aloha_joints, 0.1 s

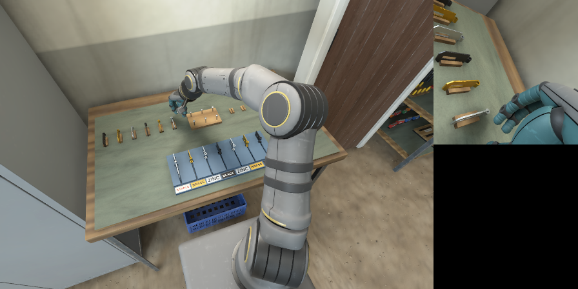R joints 32 36 45 92 -19 27 -17, 590 75 80, 3 -4 -100, 86 51 0, 20, tips 13 23 104, 20 56 105, 5 56 105. Torso joints 508. Base. Camera 11 134 623, 58 -20 -79, -32 -95 0
[0.552, 0.629, 0.792, 1.598, -0.340, 0.476, -0.301, 0.24, 0.013, 0.023, 0.104, 0.020, 0.056, 0.105, 0.005, 0.056, 0.105, 0.508, 0.000, 0.000, 0.000]

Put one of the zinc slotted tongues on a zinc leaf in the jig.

[0.653, 0.745, 0.940, 1.562, -0.340, 0.513, -0.573, 0.25, 0.013, 0.023, 0.104, 0.020, 0.056, 0.105, 0.005, 0.055, 0.105, 0.508, 0.000, 0.000, 0.000]
